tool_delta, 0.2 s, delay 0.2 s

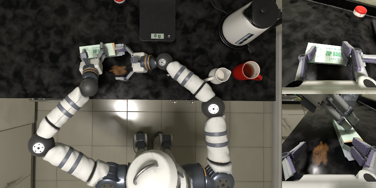R -97 930 153, -91 42 2, 2 0 100, 120. L -200 907 212, -7 64 76, 97 -12 19, 75. Camera 959, 2 100 1, 100 -2 0

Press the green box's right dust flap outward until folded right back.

R498476496502500500500 L497499503500499500499
